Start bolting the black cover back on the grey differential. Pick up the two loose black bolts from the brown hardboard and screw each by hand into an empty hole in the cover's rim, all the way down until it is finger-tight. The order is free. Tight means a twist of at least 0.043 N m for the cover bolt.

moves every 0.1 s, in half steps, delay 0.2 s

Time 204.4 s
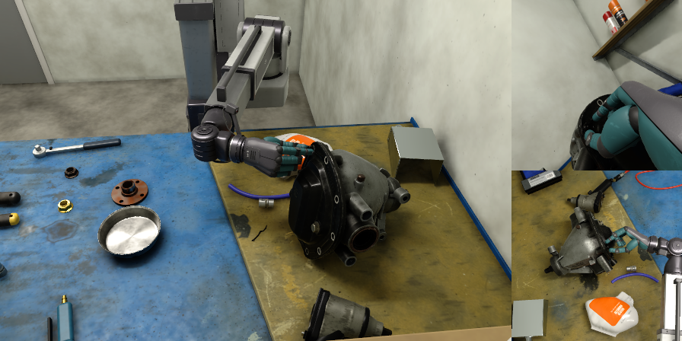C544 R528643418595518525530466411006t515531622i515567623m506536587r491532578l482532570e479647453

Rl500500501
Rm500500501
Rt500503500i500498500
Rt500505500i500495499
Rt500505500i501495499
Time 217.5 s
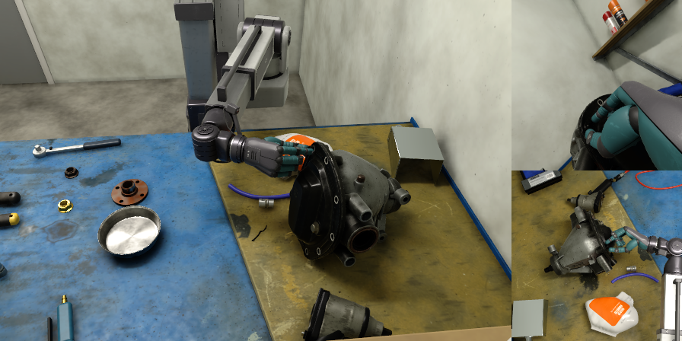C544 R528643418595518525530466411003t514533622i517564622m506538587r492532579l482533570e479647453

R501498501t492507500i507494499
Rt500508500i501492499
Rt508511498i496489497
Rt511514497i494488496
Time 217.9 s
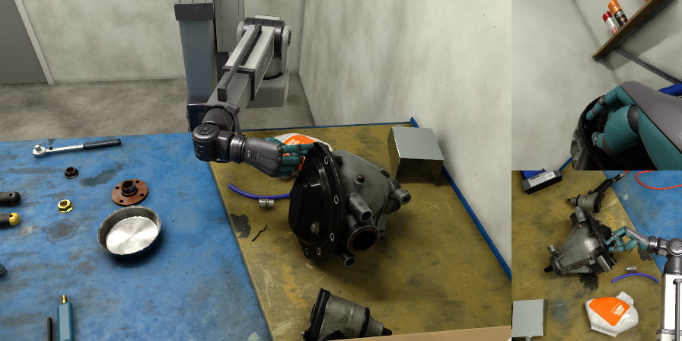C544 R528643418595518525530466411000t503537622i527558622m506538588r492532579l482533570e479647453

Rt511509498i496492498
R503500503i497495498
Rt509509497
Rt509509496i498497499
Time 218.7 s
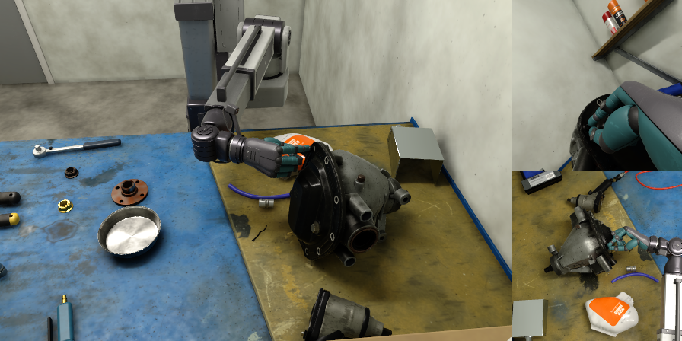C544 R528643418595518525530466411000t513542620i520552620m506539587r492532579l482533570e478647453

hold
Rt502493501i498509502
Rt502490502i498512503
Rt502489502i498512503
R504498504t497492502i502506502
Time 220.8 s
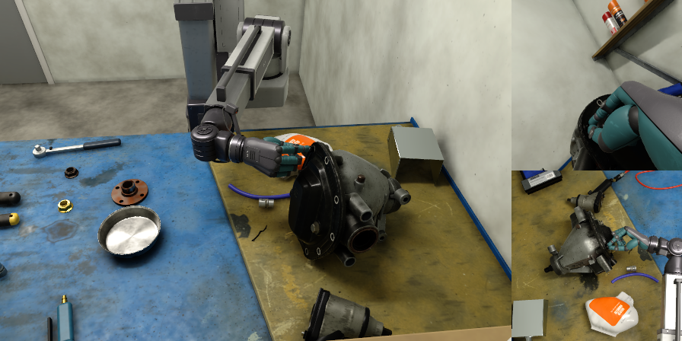C544 R527643418595518525530466411000t515542620i518553620m506538587r492532579l482533570e478647453

Rt500491501i498510502
Rt500490501i498512502
Rt498492501i501508501
Rt494498501i506502501
Rt490503500i510497500
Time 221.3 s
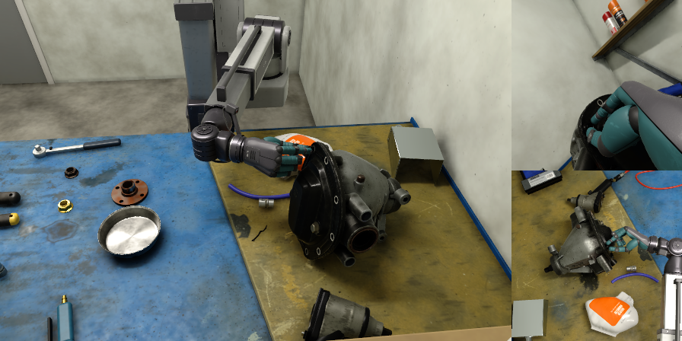C544 R528643418595518525530466411002t514534621i516563622m506538587r492532579l482533570e479647453

R501498501t489506500i510494499
Rt494507500i506493499
Rt502509499i500492498
Rt508512498i495489497
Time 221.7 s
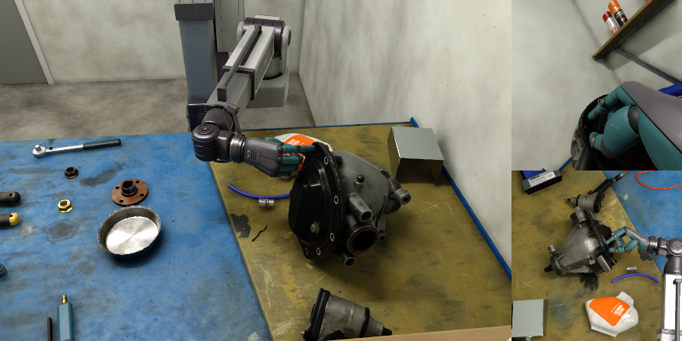C544 R528643418595518525530466411000t503536621i527560622m506538587r492532579l482533570e479647453

Rt511513497i494488496
Rt510509499i496493498
Rt509508498i498497499
hold
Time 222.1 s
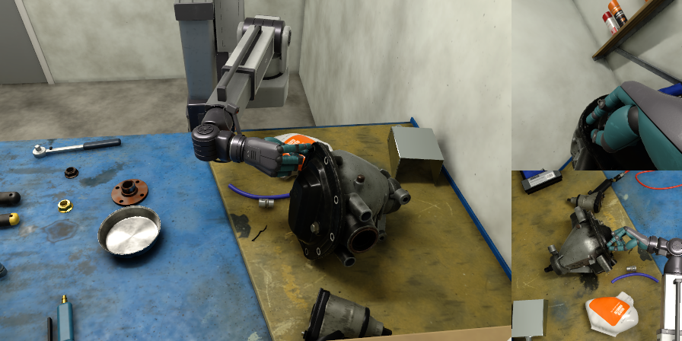C544 R528643418595518525530466411000t507540622i523550620m506539588r492532579l482533570e478647453

Rt508509497
Rt508509497
Rt508509497i498498499
hold
hold
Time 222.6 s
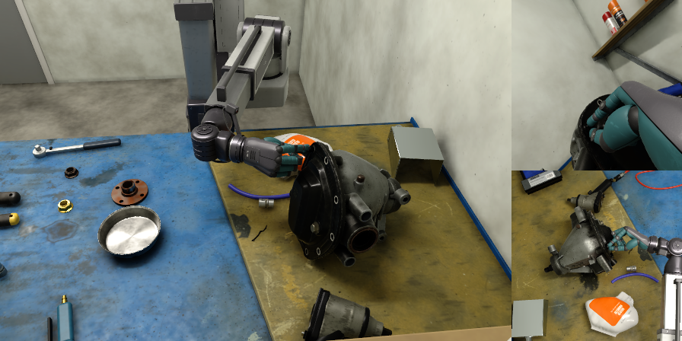C544 R528643418595518525530466411000t510540622i522551620m506539588r492532579l482533570e478647453

Rt507509497
Rt497497500i501508502
Rt495495500i503510502
Rt495495500i504510502
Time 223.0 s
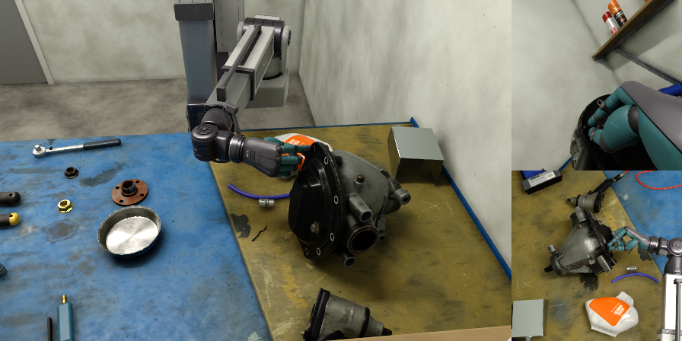C544 R527643418595518525530466411000t510539622i521552620m506539587r492532579l482533570e478647453

Rt496498500i504505501
Rt496501500i504500500
Rt496503500i504497500
Rt497504499i502496499
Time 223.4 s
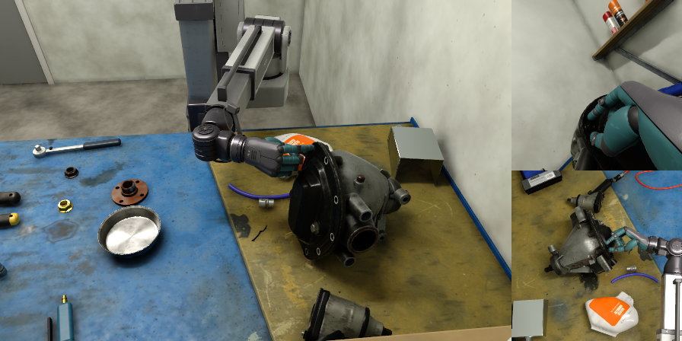C544 R528643418595518525530466411000t504535622i526561622m506538587r492532579l482533570e479647453

Rt502506499i499494499
Rt507510498i495491497
Rt510513497i494488496
Rt511509498i496493497
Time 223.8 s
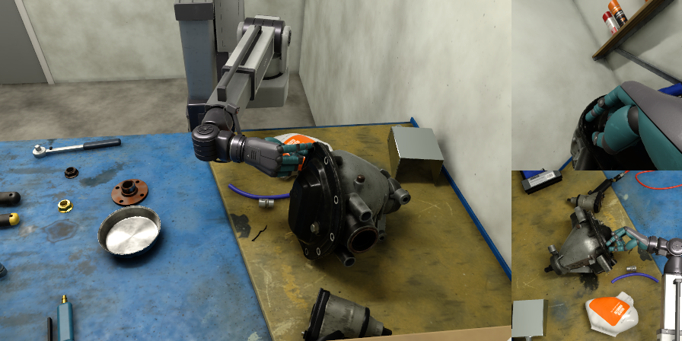C544 R528643418595518525530466411000t504538622i526555621m506538588r492532579l482533570e479647453

Ri498496499
hold
hold
Ri499498499
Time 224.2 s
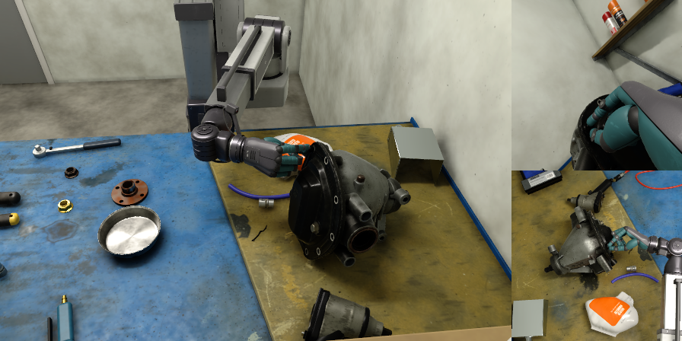C544 R528643418595518525530466411000t509540622i523551620m506539588r492532579l482533570e478647453

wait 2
Rt507508497i499498499
hold
Rt497500500i501506502
Rt494497500i504508502
Rt493496500i505509502
Rt495499499i504507501
Ri503502500
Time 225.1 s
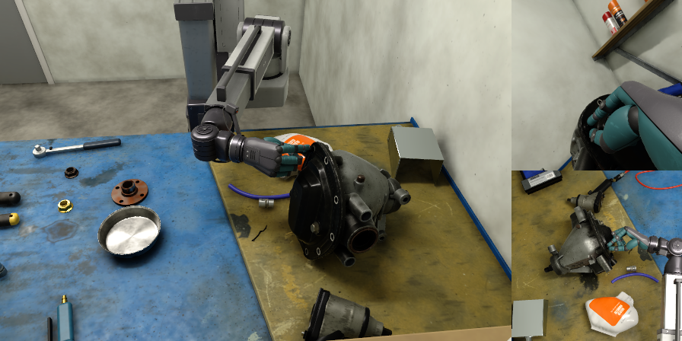C544 R528643418595518525530466411000t506537622i524555621m506538587r492532579l482533570e479647453

Rt498502500i502499500
Rt498502500
Rt500504500i499497500
Rt505508499i496493498
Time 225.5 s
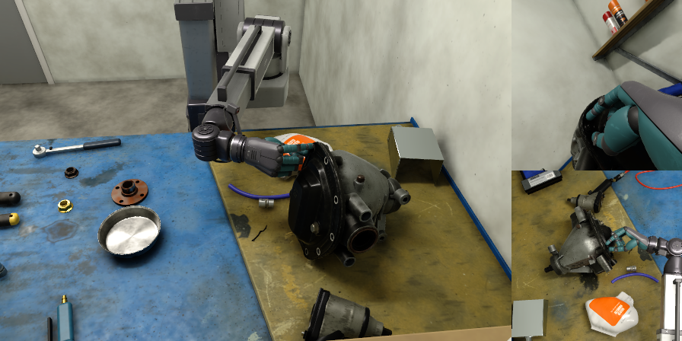C544 R528643418595518525530466411000t502536622i528559622m506538587r492532579l482533570e479647453

Rt510513497i494489496
Rt511514497i495489496
R501500501t510509498i497494498
hold
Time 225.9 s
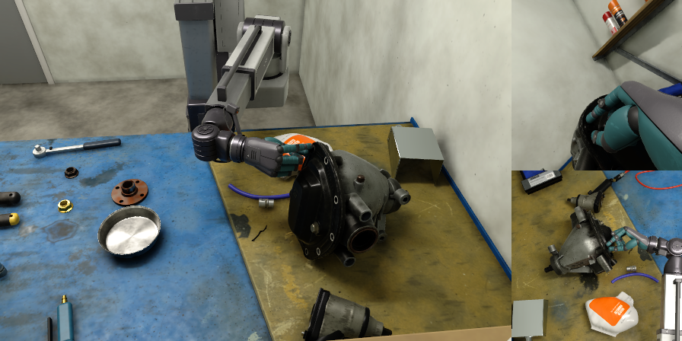C544 R528643418595518525530466411000t506539622i524552620m506539588r492532579l482533570e478647453

hold
Ri499498499
hold
hold
Rt507508497
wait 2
Rt495499499i503506502
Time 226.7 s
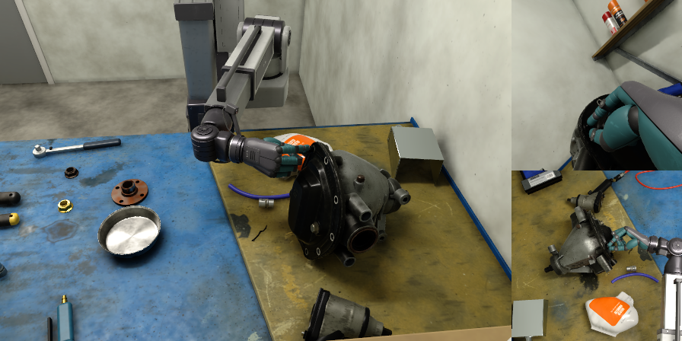C544 R527643418595518525530466411000t510539622i522552620m506539588r492532579l482533570e478647453

Rt492497500i505508502
hold
Rt495500500
Ri502501500
Rt498502499i502499500
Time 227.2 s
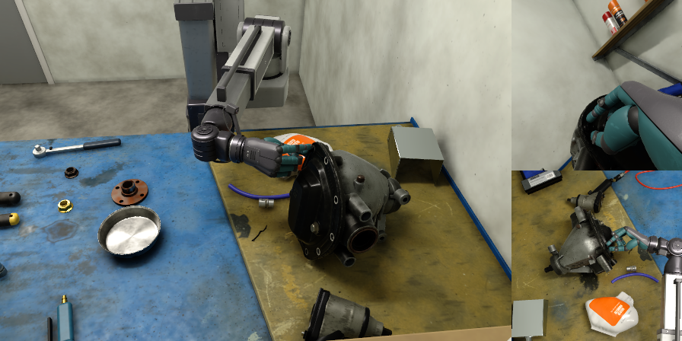C544 R528643418595518525530466411000t504536622i527559622m506538587r492532579l482533570e479647453

Rt499504499i500498500
Rt503507499i497495499
Rt508511498i494490497
Rt510514497i494488496
Rt510509498i496493498
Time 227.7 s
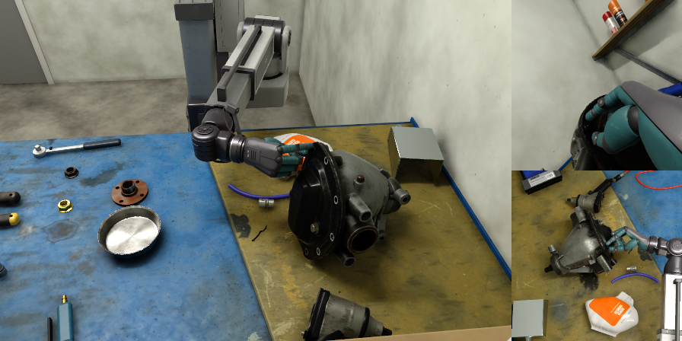C544 R528643418595518525530466411000t504538622i526556621m506538588r492532579l482533570e479647453

hold
hold
Ri499498500
Rt507508498
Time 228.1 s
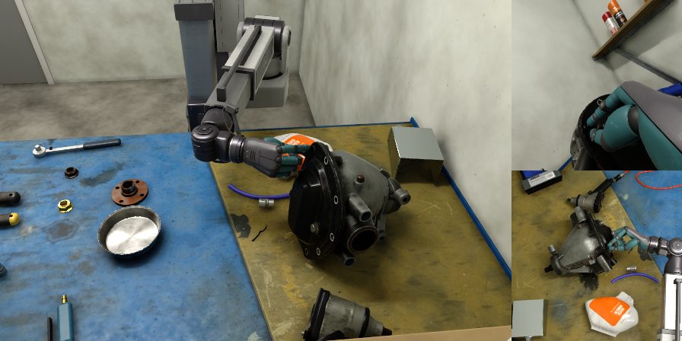C544 R527643418595518525530466411000t509539622i522551620m506539588r492532579l482533570e478647453

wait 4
Rt504510497i500497499
Rt499505498i503502501
Rt494499499i506507502
Rt494498499i505509502
Rt498496500i501510502
Rt504495499i495508500
Rt509495500i491506500
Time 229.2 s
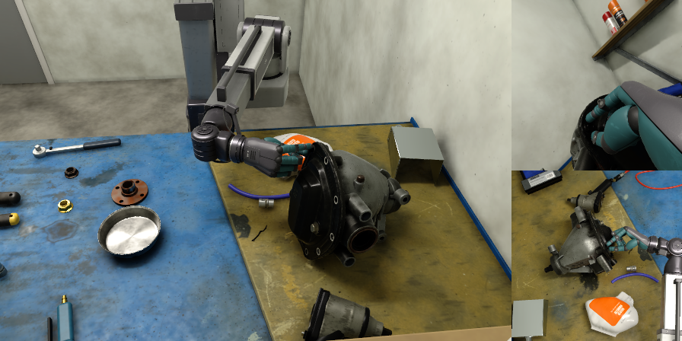C544 R528643418595518525530466411000t504536622i527559622m506538587r492532579l482533570e479647453

Rt501500500i499500500
Rt499500501i501499500
Rt503499500i497501500m500499500r500500499l500500501
Rt507497500i493502500
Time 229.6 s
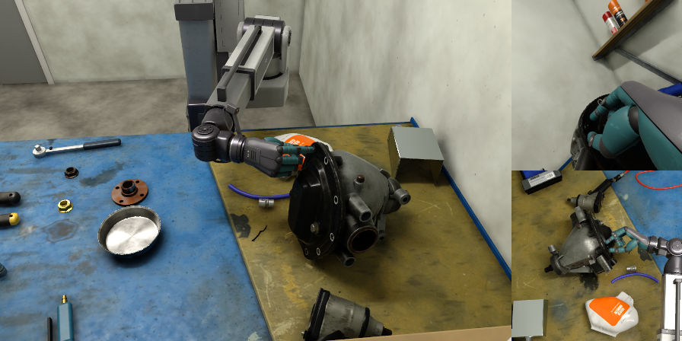C544 R528643418595518525530466411002t508533622i522563623m506538587r492532579l482533570e479647453

hold
Rt503499500
Rt501499500i499501500
R504500501
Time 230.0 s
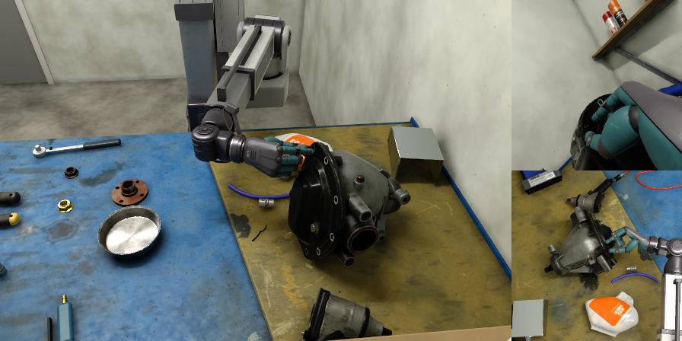C544 R528643418595518525530466411005t514531622i516564623m506537587r492532578l482533570e479647453

hold
R504498501
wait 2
Rt500503500i500498500
Rt501506500i501495499
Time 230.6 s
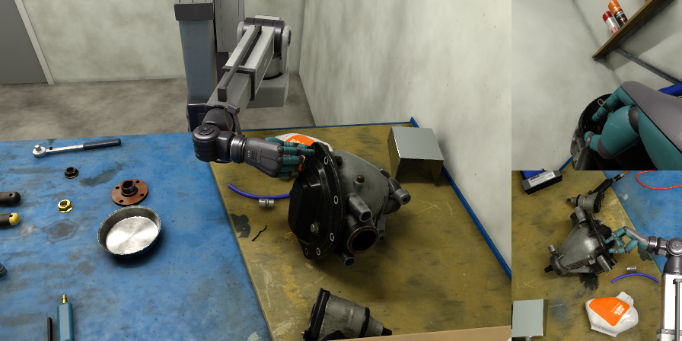C544 R528643418595518525530466411006t515530622i515565623m506537587r492532578l482533570e479647453

hold
Rt500505500
Rt500499500i499503501
Rt500504499i499505501m500499499
Rt501508497i500499500m500498497r500499497l501499498
Rt501513495i501492498m501498496r500499496l501499496
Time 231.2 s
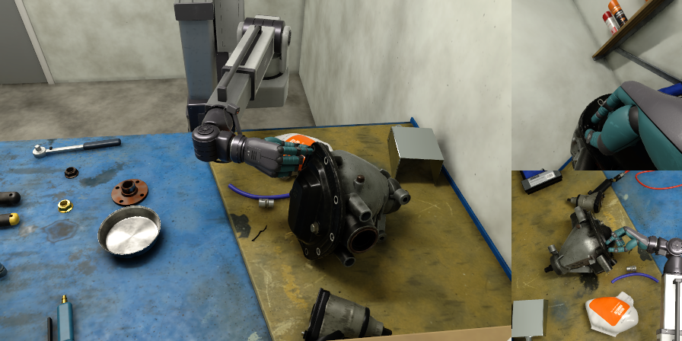C544 R528643418595518525530466411001t515534623i516563622m506537587r492532578l482533570e479647453

Rm501498496r500499496l502499496
Rt502515495i501491498m500498496r500499496l502499496
Rm500498496r500499496l501500496
Rm500498496r500499496l501499496
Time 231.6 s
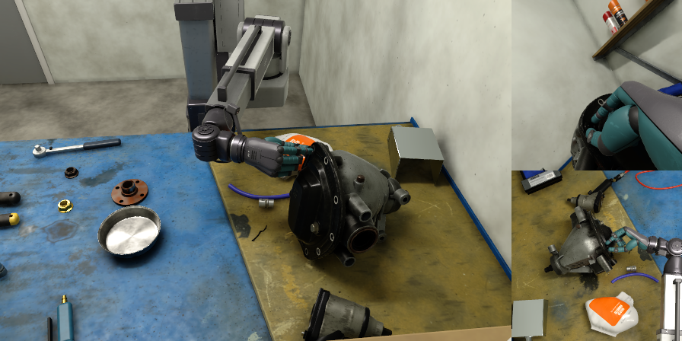C544 R528643418595518525530466411000t514536622i516560622m507534583r492531575l483531566e479647453

Rm500499496r500499496l501499496
Ri501493498m500499496r500499496l501500496
Rm500499496r500499496l500500497
Rm500499496r500499496l500500498
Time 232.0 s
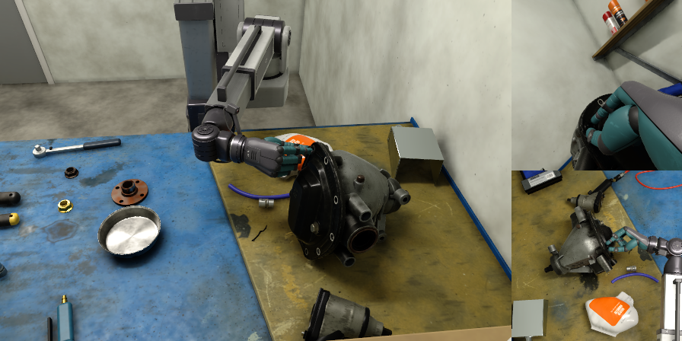C544 R528643418595518525530466411000t514536622i516560622m507533579r492529571l484530561e479647453

Rm500499496r500499496l500500498
hold
Rm500500497r500500497
hold
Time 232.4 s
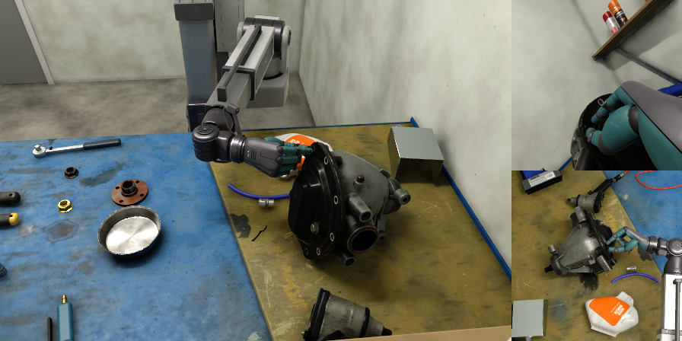C544 R528643418595518525530466411000t514537622i516560622m507531573r492528566l483531557e479647453

hold
Rt503514495m500501498r500501498
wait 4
Rt502511496i502490497m500500501r500500501l500500501
Rt500499499i500501499m500500503r500500503l500500502
Rt499495500i500505500m500501504r500500504l500500503
Rt496497500i503504500m500501504r500501504l500500504
Rt492500500i507501500m500501504r500501503
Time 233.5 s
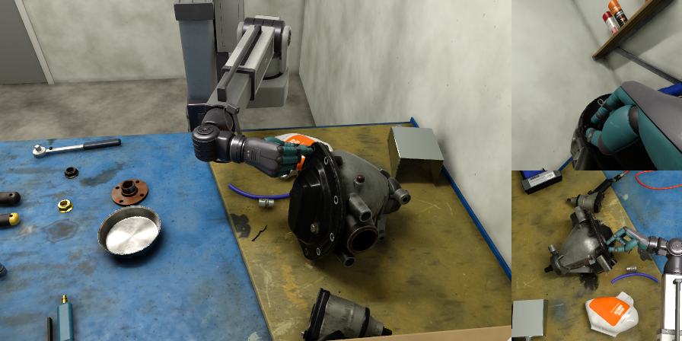C544 R528643418595518525530466411000t514535622i516560621m507533572r492529567l483531558e479647453

Rt490504500i510497500r500501503l500500503
Rt491506500i508495500m500501503
Rt497508500i503493500r500500502l500501502
Rt505510499i497490499
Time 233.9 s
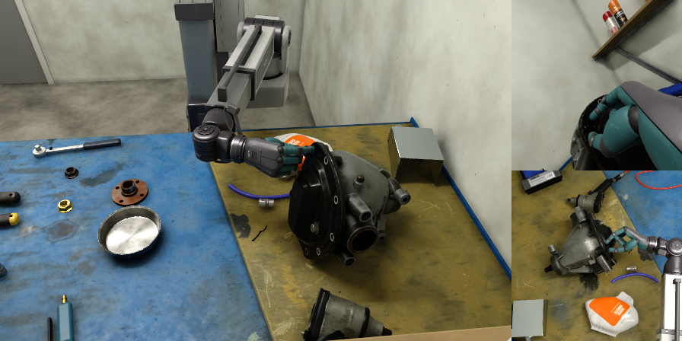C544 R528643418595518525530466411000t505535622i525562621m507534577r492530571l483531562e479647453

Rt510514497i494488496m500500502r500500502
Rt512510498i495491497l500500501
Ri497493498
Rt510510497l500500501
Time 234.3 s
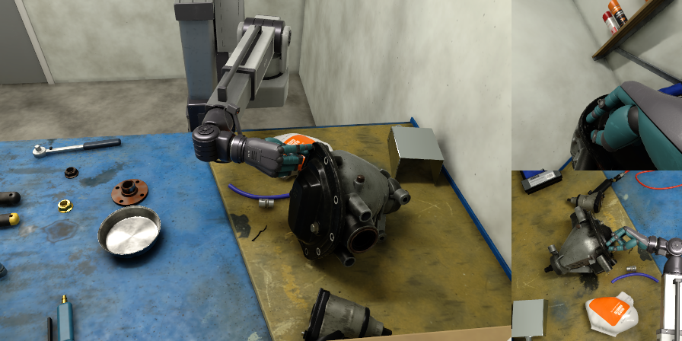C544 R528643418595518525530466411000t506539623i524555621m507536578r492530573l483531563e479647453

Rt510511496i498493498
Rt510511495i497493497m499499502
Rt511512495i497493497
Ri498495498r499501501
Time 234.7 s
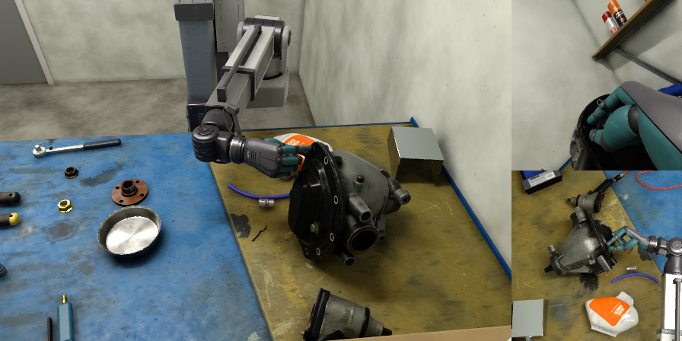C544 R528644417595518525530466411000t509539623i522552620m507535578r492530574l483531564e479647453

Ri498495498
Rt506508496m500500502l500500501
Rt503494501i498508502
Rt502491502i498511502
Rt502490502i498512502
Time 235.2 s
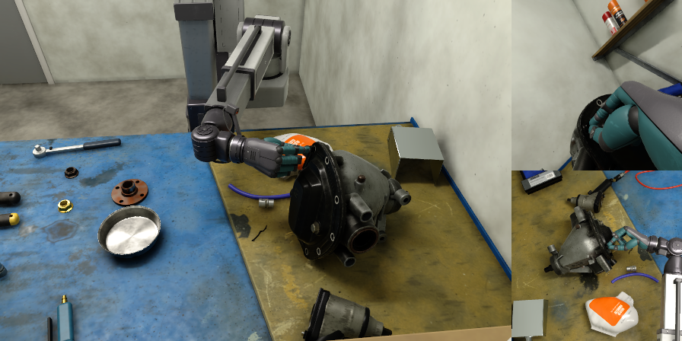C544 R528643418595518525530466411000t513543620i517552620m506535578r492531575l483531564e479647453

Rt499491502i500507501
R503498503t494496501i505502500
Rt490502500i510497500
Rt489506500i510495500
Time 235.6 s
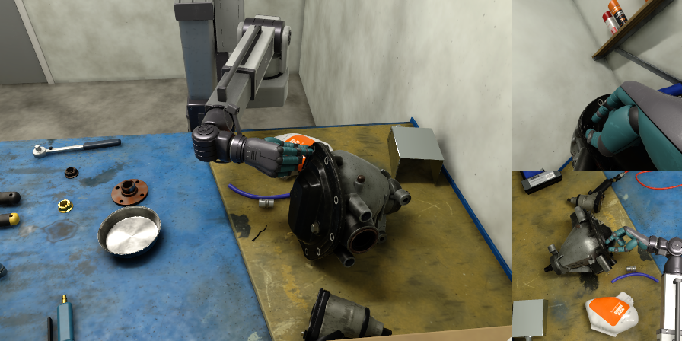C544 R528643418595518525530466411002t514533622i516564622m506535580r491531575l483531565e479647453

Rt494507499i506494499
Rt502509499i500492498
Rt509513498i496488497
Rt511514497i495488496
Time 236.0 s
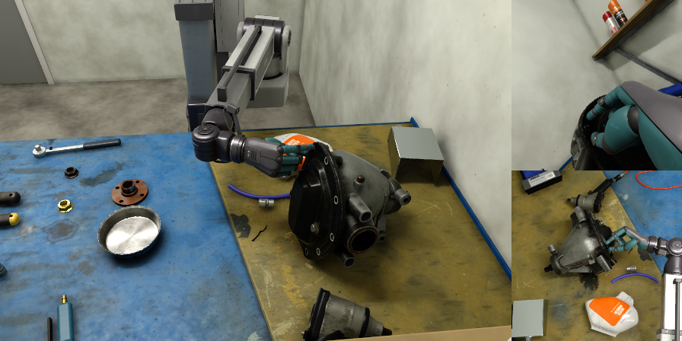C544 R528643418595518525530466411000t503537622i527558622m506536580r491531575l483531565e479647453

Rt510509498i496493498
Rt509509497
Rt509509497i498497499
Rt509510496i498497499
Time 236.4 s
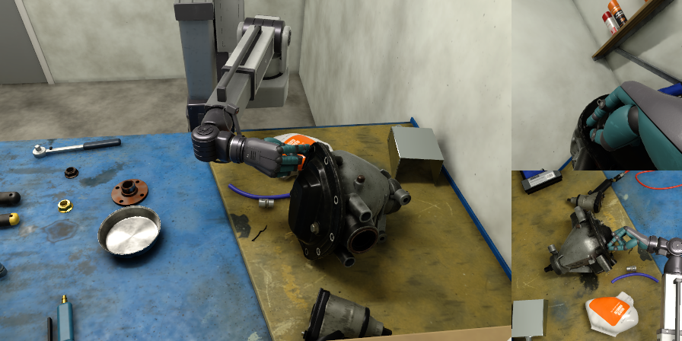C544 R528643418595518525530466411000t508539623i523550620m506537580r491531575l483531565e479647453

Ri497496498
Rt509511495
Rt508510495i498495498
hold
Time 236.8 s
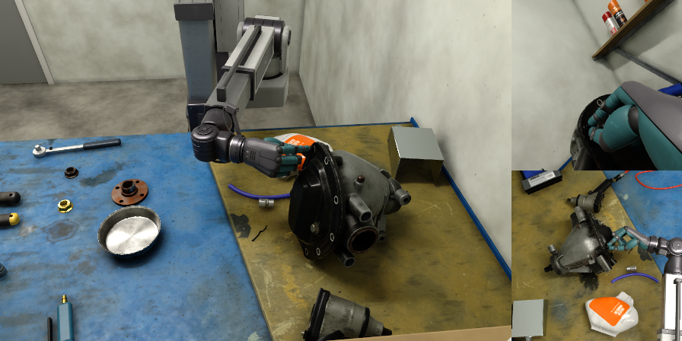C544 R528643418595518525530466411000t513542621i519551620m506536580r491531575l483531565e478647453

Rt506509496
Rt502493501i498510502
Rt502490501i497513502
Rt501491502i498513502
R503500503t497494502i503506501
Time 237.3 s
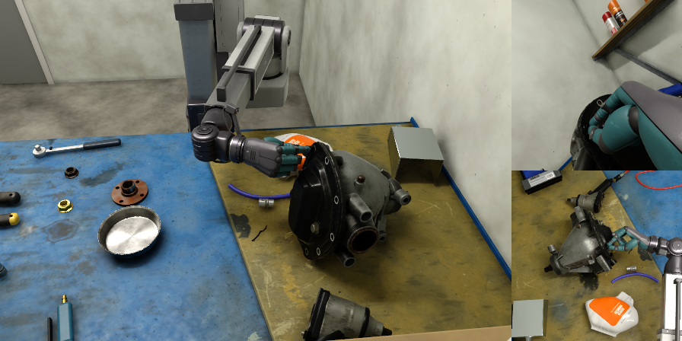C544 R528643418595518525530466411000t514539620i517558621m506535580r491531575l483531565e478647453

Rt491500501i508500500
Rt489505500i511495500
R501498501t491507500i508494500
Rt498508499i502493499
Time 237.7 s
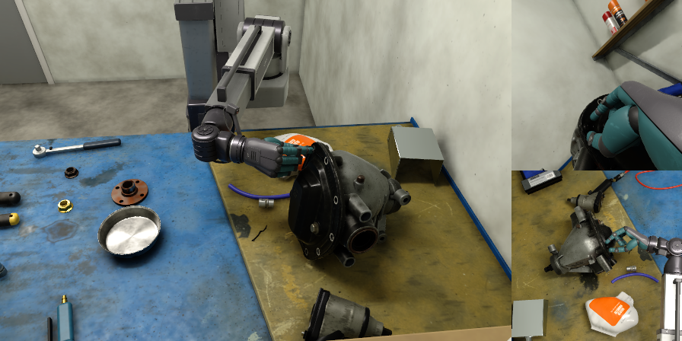C544 R528643418595518525530466411000t507534622i524562622m506535580r491531575l483531565e479647453

Rt506511498i496490497
Rt510514497i494488496
Rt511510498i496492498
Ri498497499
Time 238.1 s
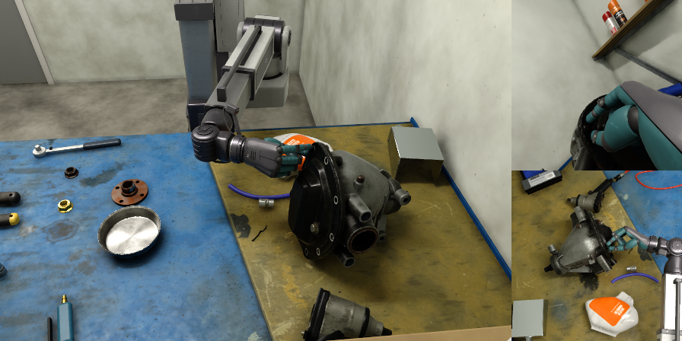C544 R528643418595518525530466411000t507540622i523551620m506537580r491531575l483531565e478647453

Rt508509497
Rt508509496i498497499
Rt509510496
Rt509510495i497496498
hold
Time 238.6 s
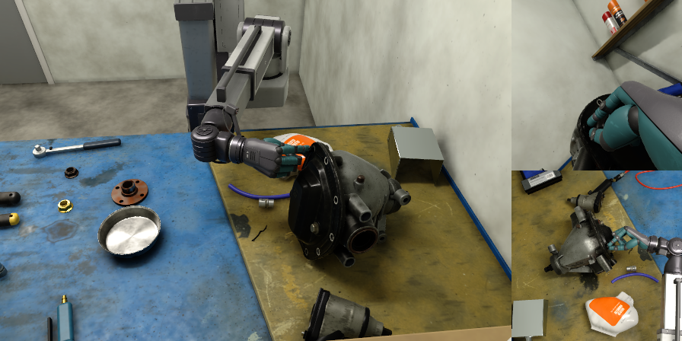C544 R527643418595518525530466411000t510541622i521551620m506536580r491531575l483531565e478647453

Rt506508496i498496498
hold
Rt502494501i498509502
Rt502491501i498512502
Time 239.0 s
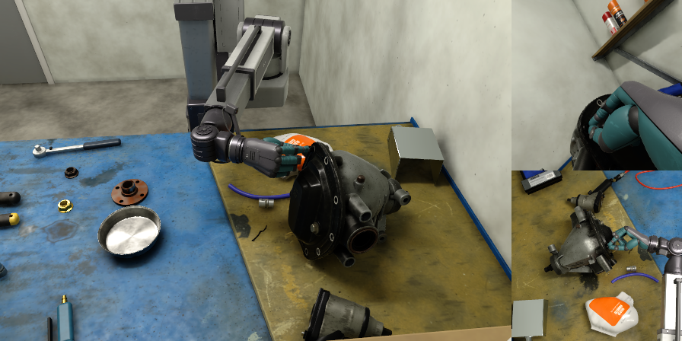C544 R527643418595518525530466411000t513542620i518551620m506536580r491531575l483531565e478647453

Rt502490502i498512502
R503498503t498492502i501507501
Rt493498501i506501500
Rt489503500i510497500
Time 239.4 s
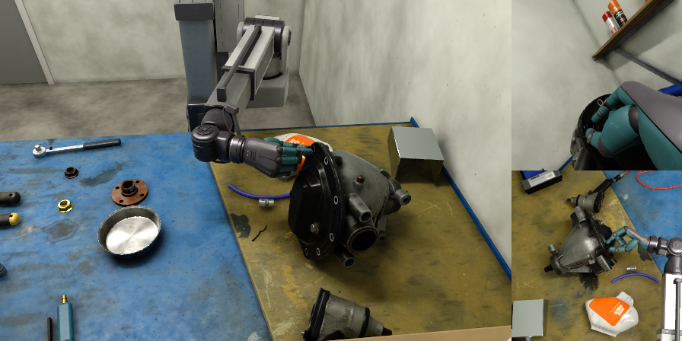C544 R528643418595518525530466411001t514533622i516564622m506535580r491531575l483531565e479647453

Rt490507500i510494500
Rt495508500i505494500
Rt503510499i498491498
Rt509513497i494488496
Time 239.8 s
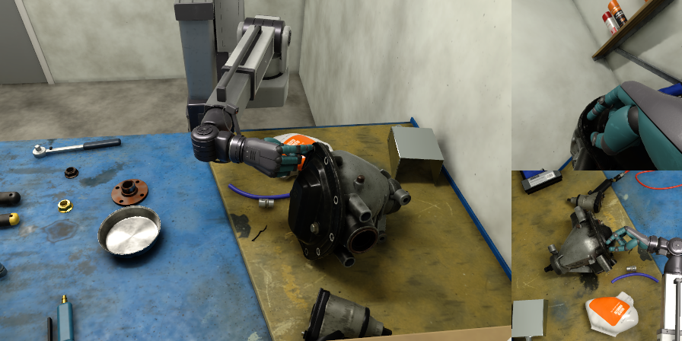C544 R528643418595518525530466411000t503536623i527559622m506536581r491531575l483531565e478647453

Rt511515496i495488496
Rt510509498i498496499
Ri498498499
Rt508509497i498497499
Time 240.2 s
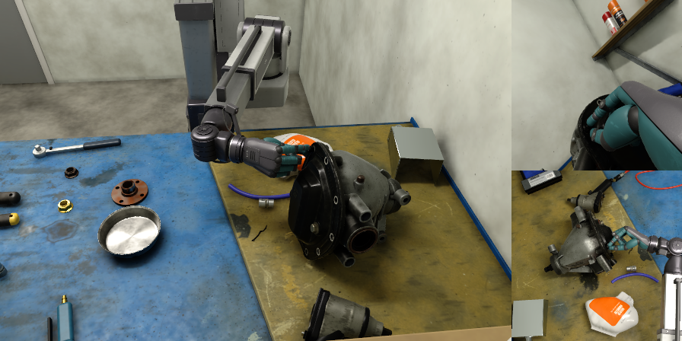C544 R527643418595518525530466411000t509540623i523550620m506537580r491531575l483531565e478647453

Rt507509496i498499499
Rt507509495i498499499
Ri498498499
Rt507509496
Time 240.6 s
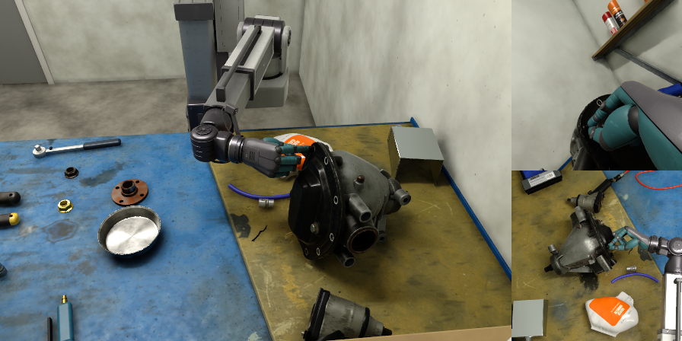C544 R527643418595518525530466411000t512542621i520549619m506536580r491531575l483531565e478647453

Rt507509496i499497499
hold
Rt503493501i498512502
Rt503491501i498515502
Rt502491501
Rt495495501i504505501
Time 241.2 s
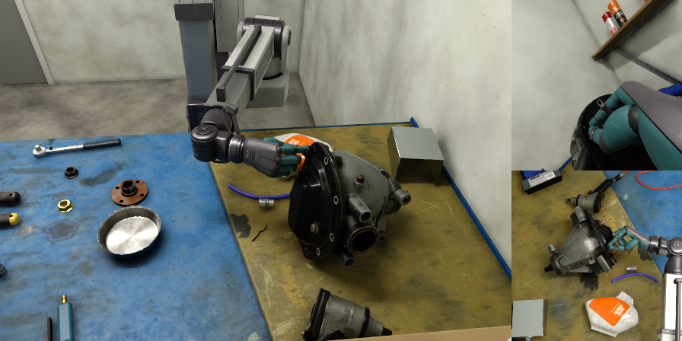C544 R527643418595518525530466411000t514539621i517555620m506535580r491531575l483531565e478647453

Rt490501500i509499500
Rt488505500i510495500
Rt493507500i507494500
Rt500509499i501492499
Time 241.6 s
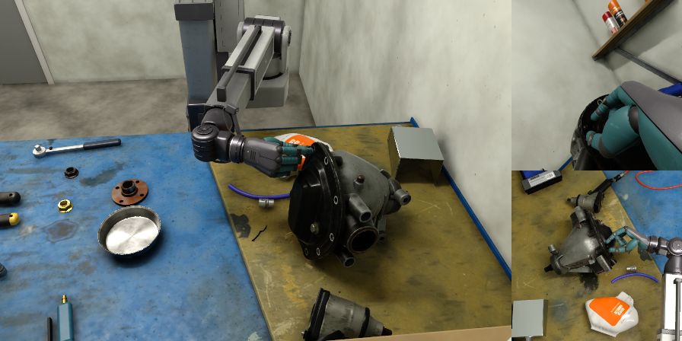C544 R528643418595518525530466411001t508534622i523563622m506535580r491531575l483531565e478647453

Rt508512498i496489497
Rt511514497i494488496
Rt510509498i496494498
R501498501t509508498
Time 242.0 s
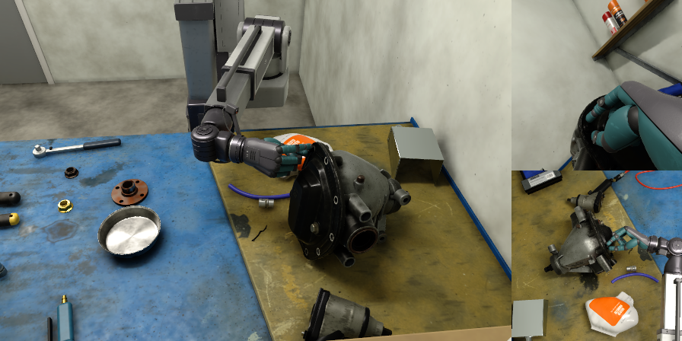C544 R528643418595518525530466411000t507540622i524552620m506536580r491531575l483531565e478647453

Rt508508497
Rt507508497i499499500
Rt506508496i498499499
Ri497497499
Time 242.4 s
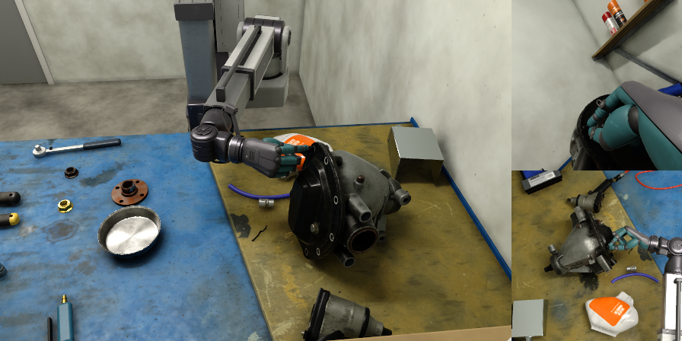C544 R527643418595518525530466411000t513542622i521550619m506536580r491531575l483531565e478647453

Rt506508496
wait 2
Rt503494501i498511502
Rt503491501i498514502
Rt502491501i497513502
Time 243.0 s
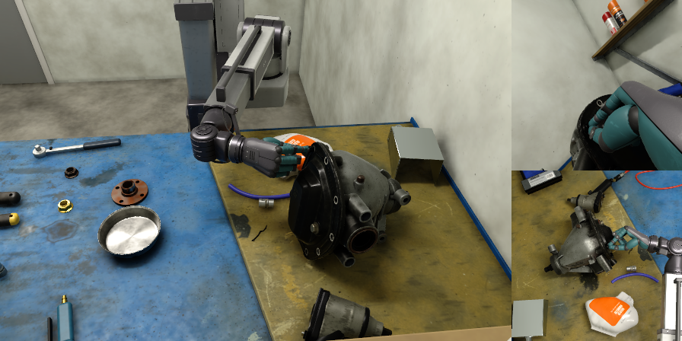C544 R527643417595518525530466411000t513542621i518550619m506536580r491531575l483531565e478647453

Rt497494501i502506500
Rt492499500i507501499
Rt489504500i511496500
Rt490506500i509494500
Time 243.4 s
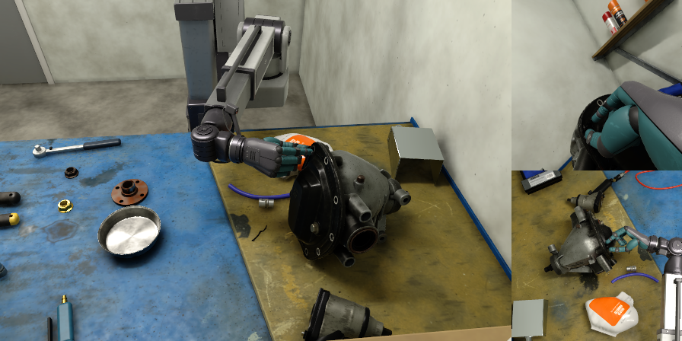C544 R528643418595518525530466411002t513533622i517564622m506535580r491531575l483531565e478647453

Rt496508500i503493500
Rt504510499i497491498
Rt510514497i494488496
Rt512511498i496492497
